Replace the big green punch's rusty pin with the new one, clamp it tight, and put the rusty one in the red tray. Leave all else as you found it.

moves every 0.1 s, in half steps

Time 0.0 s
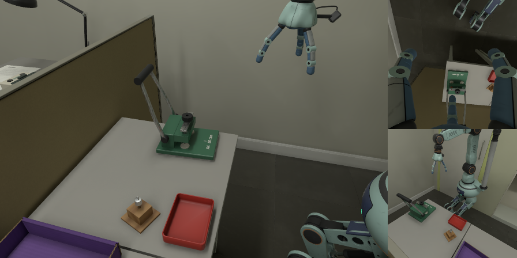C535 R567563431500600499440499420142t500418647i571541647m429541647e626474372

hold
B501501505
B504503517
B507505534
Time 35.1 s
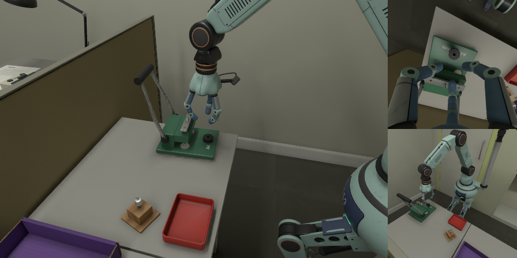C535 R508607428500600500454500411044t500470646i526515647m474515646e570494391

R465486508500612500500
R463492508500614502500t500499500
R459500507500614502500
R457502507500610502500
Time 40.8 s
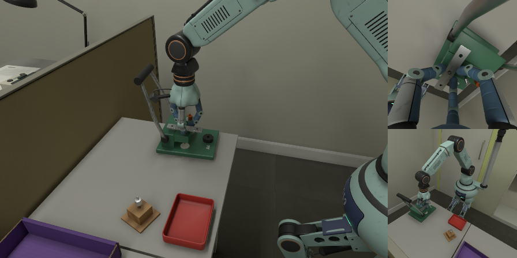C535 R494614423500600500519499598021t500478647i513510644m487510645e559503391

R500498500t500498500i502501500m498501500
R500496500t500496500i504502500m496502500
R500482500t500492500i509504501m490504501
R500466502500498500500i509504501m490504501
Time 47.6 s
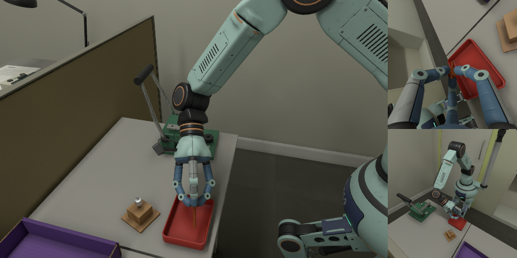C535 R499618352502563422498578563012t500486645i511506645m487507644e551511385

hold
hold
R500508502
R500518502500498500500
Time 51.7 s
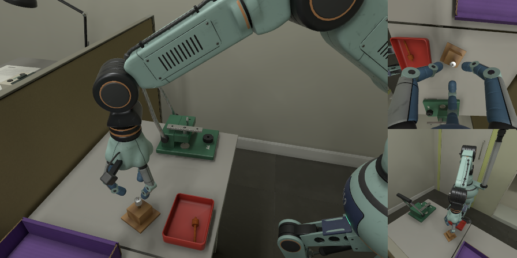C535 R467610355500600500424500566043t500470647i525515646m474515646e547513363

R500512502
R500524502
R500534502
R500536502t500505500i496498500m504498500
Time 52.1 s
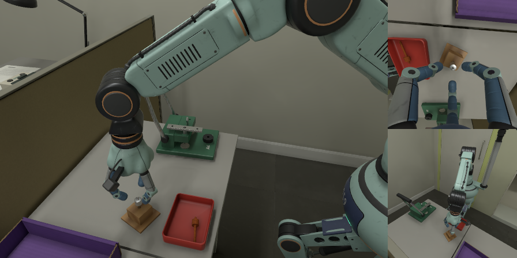C535 R467616356500600500425500566043t500470647i525515646m474515646e546515363

R500534502
R500530502t500505500i496498500m504498500
R498522500t500505500i496498500m504498500
R500512500t500505500i496498500m504498500
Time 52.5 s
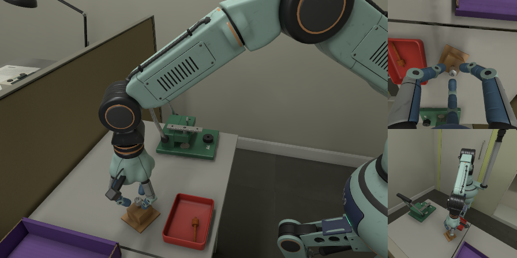C535 R467621356500600500425500566033t500476647i521512646m479513646e544518363

R500506500t500505500i496498500m504498500
Rt500505500i496497500m504497500
Rt500505500i496497500m504497500
Rt500505500i496497500m504497500
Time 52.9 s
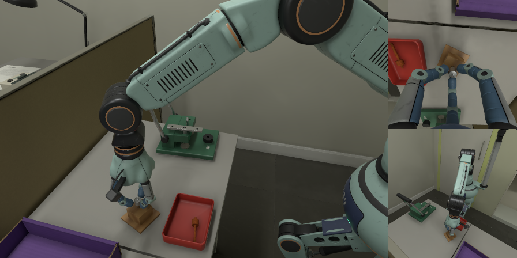C535 R467622356500600500425500566019t500484647i516509647m484509647e544518363

Rt500505500i496498500m504498500
Rt500505500i496498500m504498500
Rt500505500i495498500m504498500
Rt500504498i495497497m505497497
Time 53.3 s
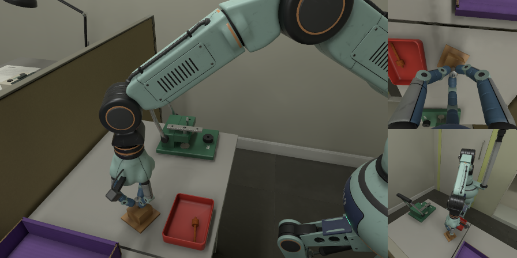C535 R467622356500600500425500566013t500488648i513508648m486508647e544518363

Rt500509494i487492492m513492492
R500498500t500515491i481488487m519488487
R500492500t500515491i480489487m520489487
R500480500m519489488
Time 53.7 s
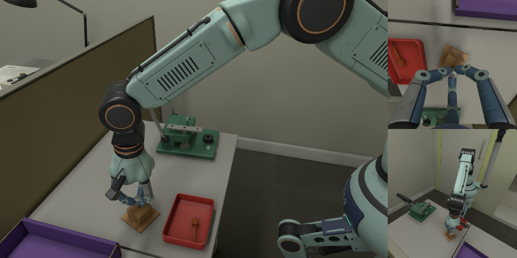C535 R467621356500600500425500566011t500489646i512507646m487507646e544518363

R500472500
R500460500
R500446502
R504432510
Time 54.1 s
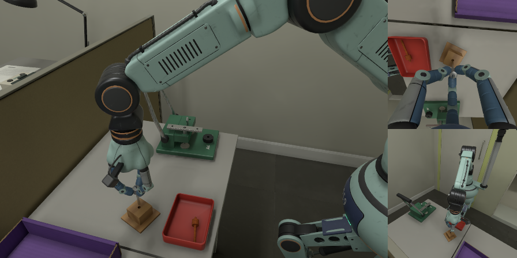C535 R467611356500600500425500566011t500489646i512507646m487507646e546514363

R508420523
R516424546
R523434569
R530452586
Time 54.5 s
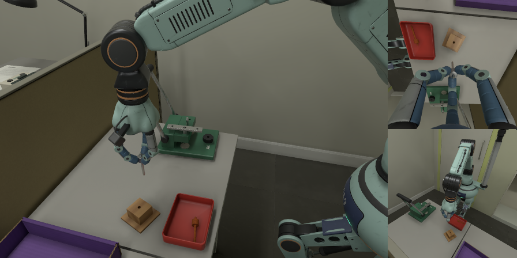C535 R471595368499600500424500566011t500489646i512507646m487507646e553505367

R534468596
R535480602
R535488604
R537496603
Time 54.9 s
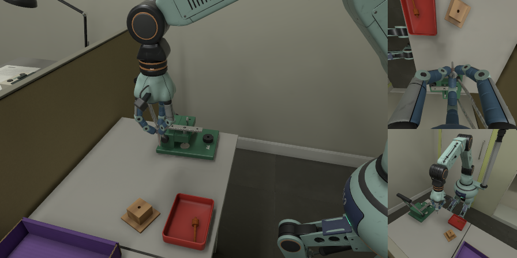C535 R479591390499600500424500566011t500489646i512507646m487507646e560499376

R537500603
R537500601
R535500602
R535500602
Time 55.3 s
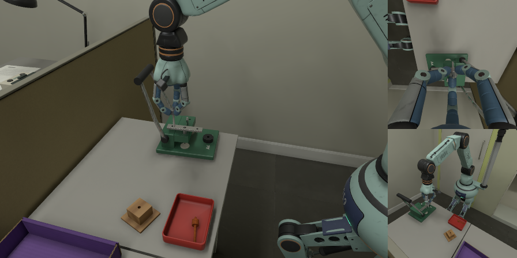C535 R487591412499600499424500566011t500489646i512507646m487507646e564497384

R535502602
R537508601
R534518598502500498500
R530534584
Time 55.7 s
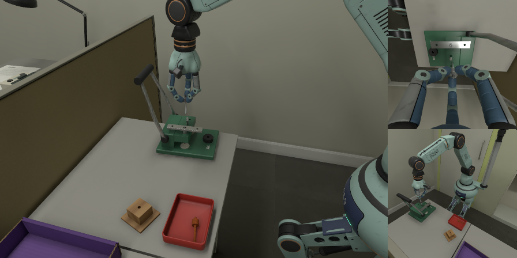C535 R495594433500600499424500565011t500489646i512507646m487507646e565498392

R523548565
R514550536
R504540513
R500522502
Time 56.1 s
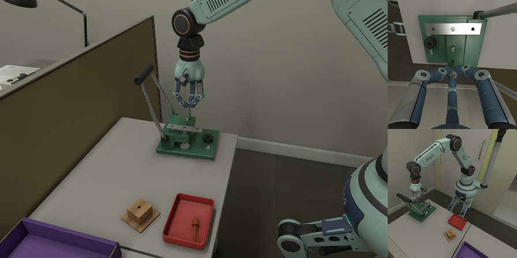C535 R497603440500600500424500565011t500489646i512507646m487507646e563503398

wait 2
Rt500513493i480490487m520490488
hold
R500502498
R498504498
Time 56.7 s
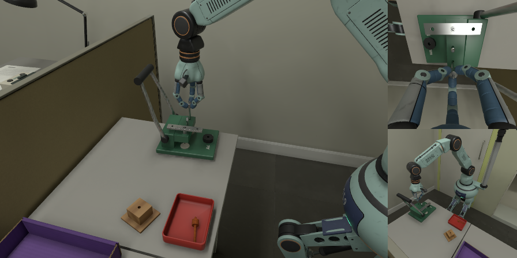C535 R497604440500600500424500566011t500489646i512507646m487507646e563503398

R498506500
R500506500
R500508500
R500510500
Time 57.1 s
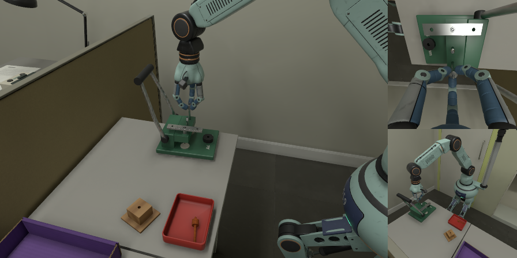C535 R497605440500600500424500566011t500489646i512507646m487507646e562503398

hold
hold
hold
R500510500
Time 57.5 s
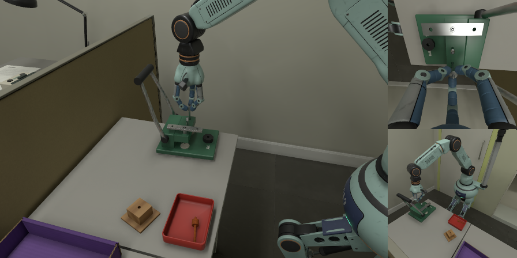C535 R497606440500600500424500566011t500489646i512507646m487507646e562504398

R500520500
R500530500
R500534500
R500530500
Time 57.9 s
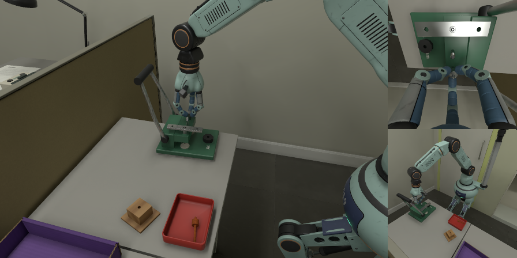C535 R497613440500600500425500566011t500489646i512507646m487507646e561506399

R500524500
R500516500
R500510500
hold
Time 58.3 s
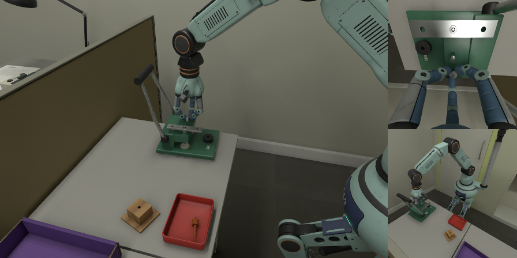C535 R497616440500600500425500566011t500489646i512507646m487507646e559508400

hold
Rt500510495i485493491m515492491
R500498500t500503498i495497497m505497497
Rt500499500i501500500m499501500
R500496500t500497500i502501500m497502500
R500478500t500495500i504503500m496502500
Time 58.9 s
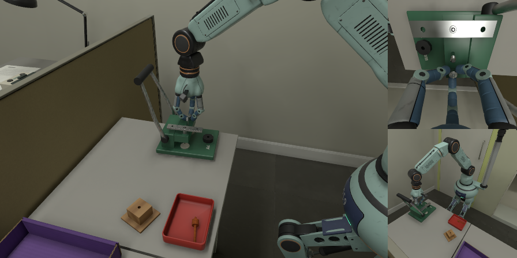C535 R497615440500600500425500566016t500486646i514508646m485509646e560507400

R500458498500504500500t500482500i514508500m486508500
R499454492500518500500t500485500i512507500m490506500
R497460482500534500500t500490500i508505500
R493474467500560502500
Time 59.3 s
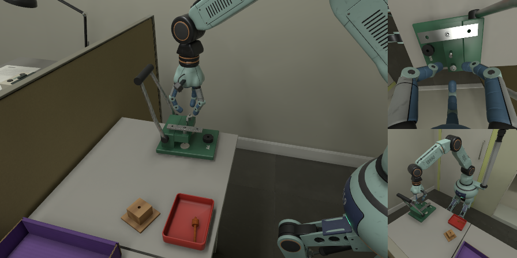C535 R497606438500600500438500579043t500470646i526515646m475515646e562503397

R490490453498584500500
R489500443498598500500
R491506443500598500500
R492506453500578500500
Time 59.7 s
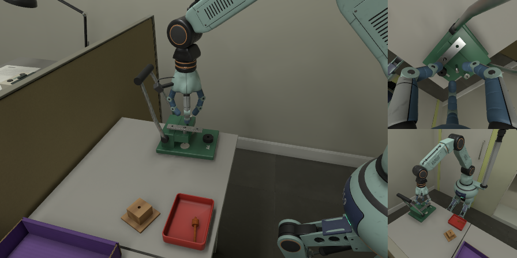C535 R495606426500600500502500600044t500470646i526515646m474515646e562501392

R494504464500552502500
R497502480500528500500
hold
hold
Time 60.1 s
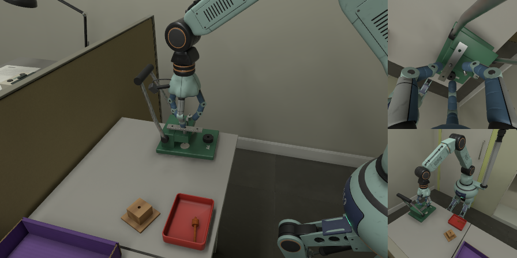C535 R494606422500600500520500598044t500470646i526515646m474515646e562500390

hold
R500508502498498502500
R498518502
R498524502500498500500
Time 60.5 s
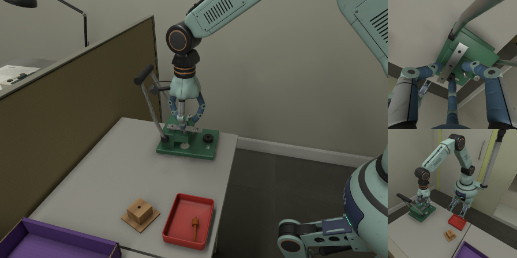C535 R494609423499600500519501598044t500470646i526515646m474515646e562501391

R500526500
R500522500
R500518500t500505500i495497500m504497500
R500512500t500511500i490494500m509494500
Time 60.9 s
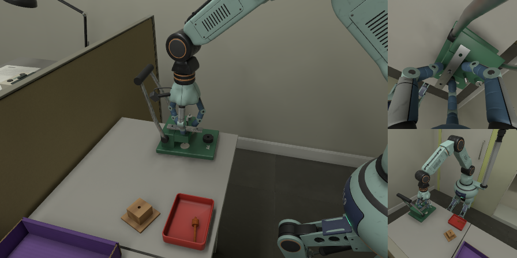C535 R494613423500600500519500598039t500473646i524514646m476514646e560503391

R500506500t500511500m509494500
R500502500t500503499i496498499m504498499
Rt500503498i495497497m505497497
Rt500504497i496496497
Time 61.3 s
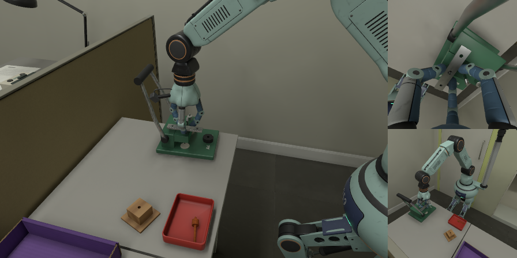C535 R494614423500600500519500598026t500478646i517511645m483511645e560503391

Rt500507498i495495498m505495498
Rt500507498
Ri497496499m503496499
hold
R500498500i498495498m502495498
R500494500
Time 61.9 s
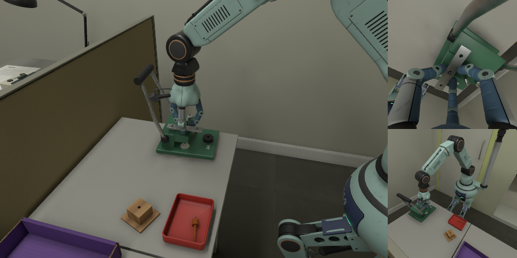C535 R494614423500600500519500598023t500478646i515510645m484510645e560503391

R500488500
R500484500
R500480500i499495499m501495499
R500478500500494500500
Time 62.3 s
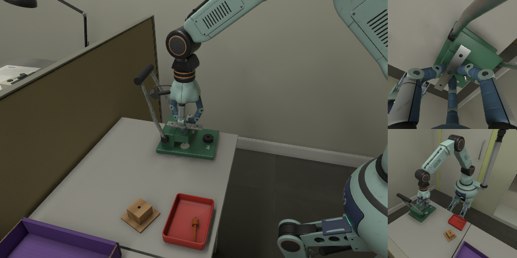C535 R494611423500600500519500598023t500478647i515510645m484509645e561502391

R499478506500466500500
R500480512500434500500
R501488516500408500500
R499498518500392498500t500508497i500495499m500495499
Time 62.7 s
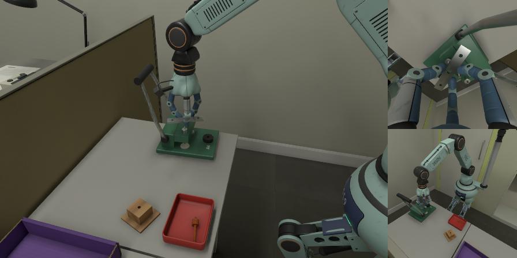C535 R494607425499600500475500597023t500478647i516510645m484509645e562501391

R499502520502384498500
R500502522502384500500
R502504522500388500500
R499504520500400498500
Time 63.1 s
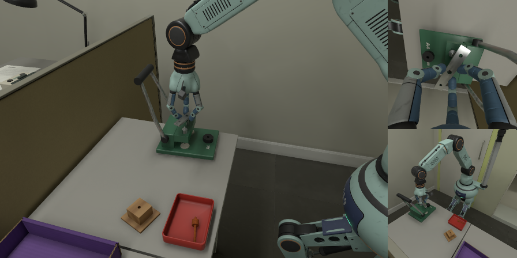C535 R494607429500600500411500545024t500478647i516509645m484509645e561503393

R498502512500438500500
R499500506500478500500
R502498502500496500500
hold
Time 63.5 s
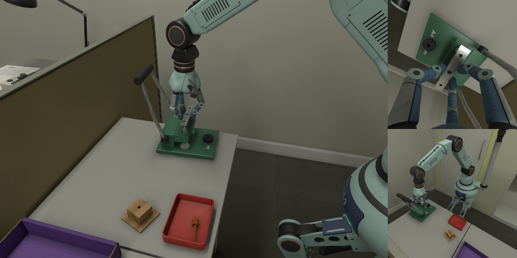C535 R494608431500600500402500519024t500478647i516509645m484509645e561503394

hold
R500504500500502500500
R500506500
R500508500
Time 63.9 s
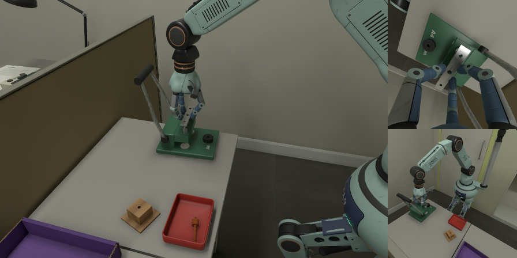C535 R494608431500600500402500520024t500478647i516509645m484509645e561504395

R500508500
R500508498
R500506498
R500504500
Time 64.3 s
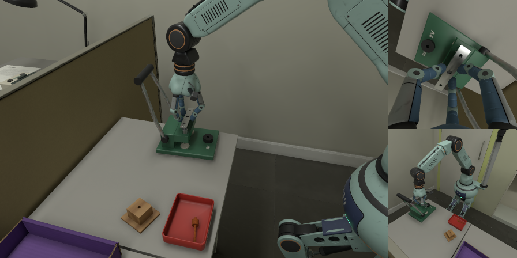C535 R494610431500600500402500520024t500478647i516509645m484509645e560504395

hold
hold
hold
R500502500
R500508500
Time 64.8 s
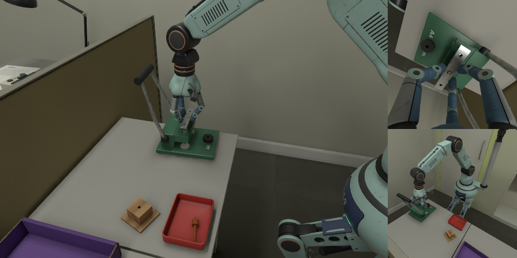C535 R494610431500600500402500520024t500478647i516509645m484509645e560504395

R500510500
R500510500
R500508500
R500508500
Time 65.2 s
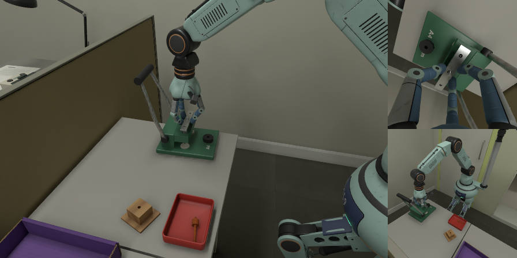C535 R494613431500600500402500520024t500478647i516509645m484509645e559505395

R500506500
R500504500
hold
hold
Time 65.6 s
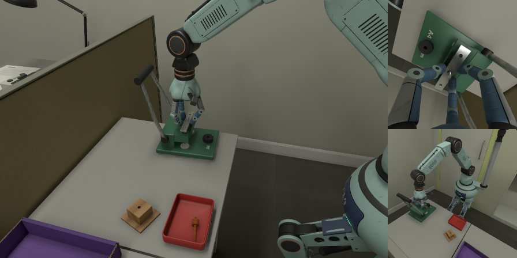C535 R494614431500600500402500520024t500478647i516509645m484509645e559506395

Rt500506497i500496499m500496499
Rt500502499i500499500m500499500
Rt500499500i501501500m499501500
R500494500t500497500i503502500m497502500
R502476500t500495500i505502500m495502500
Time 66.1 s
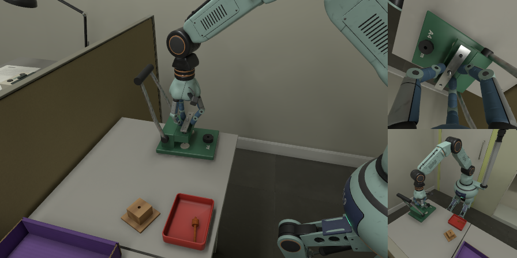C535 R494613431500600500402500520027t500476647i517511645m483511645e559506395

R506456499500492500500t500489500i511506501m489506501
R520454497500454500500t500492500i510505501
R536466494500412500500t500496500
R543480493502390500500
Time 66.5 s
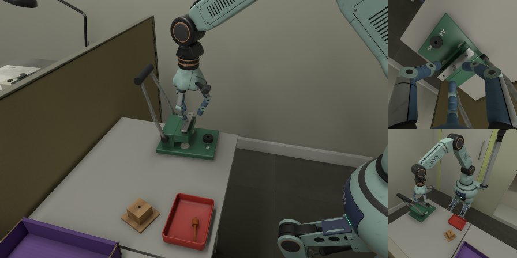C535 R497606431500600500400500496047t500466647i526515646m473515646e564500393

R545494491502386498500
R543504491500384498500
R541510491500382498500
R535522492500384500500
